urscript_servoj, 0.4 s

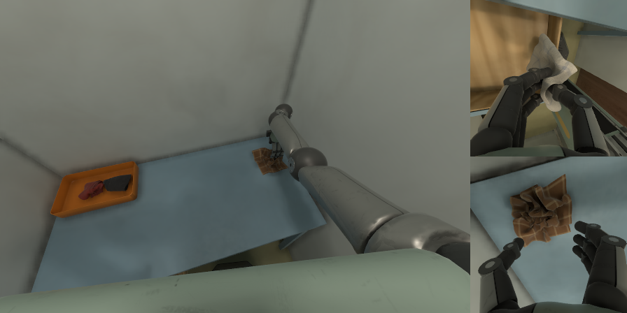R joints 53 -2 6 28 33 -81 142, 700 -271 940, -2 1 -100, -100 -5 2, 83, tips 0 -51 145, 23 50 147, 0 49 147, -23 50 146. L joints 27 80 -125 130 16 -29 -173, 75 251 882, 8 -33 -94, 20 -92 34, 0, tips 0 4 143, 23 -4 145, 0 -13 148, -23 -2 145. Torso joints 930. Base. Head -6 53. Camera 128 -5 1649, 60 -6 -80, -10 -100 0
servoj([0.9333, -0.0308, 0.1078, 0.4816, 0.5845, -1.4063, 2.4736]) # right
rq_move(88) # right
set_thumb([0.000, -0.051, 0.145]) # right
set_index([0.023, 0.050, 0.147]) # right
set_middle([0.000, 0.049, 0.147]) # right
set_ring([-0.023, 0.050, 0.146]) # right
servoj([0.4726, 1.3878, -2.1857, 2.2623, 0.2739, -0.5028, -3.0157]) # left
rq_move(255) # left
set_thumb([0.000, 0.004, 0.143]) # left
set_index([0.023, -0.004, 0.145]) # left
set_middle([0.000, -0.013, 0.148]) # left
set_ring([-0.023, -0.002, 0.145]) # left
set_torso([0.930])
set_base([0.000, 0.000, 0.0000])
set_head([-0.0987, 0.9188])

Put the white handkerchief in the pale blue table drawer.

servoj([0.9341, -0.0308, 0.1094, 0.4778, 0.5816, -1.4031, 2.4759]) # right
rq_move(87) # right
set_index([0.023, 0.049, 0.147]) # right
set_middle([0.000, 0.050, 0.147]) # right
set_ring([-0.023, 0.049, 0.146]) # right
servoj([0.5106, 1.3491, -2.2548, 2.2332, 0.3098, -0.4997, -3.0192]) # left
set_thumb([0.000, -0.003, 0.140]) # left
set_index([0.023, -0.003, 0.144]) # left
set_middle([0.000, -0.002, 0.144]) # left
set_ring([-0.023, -0.003, 0.144]) # left
set_torso([0.931])
set_base([0.000, 0.000, -0.0001])
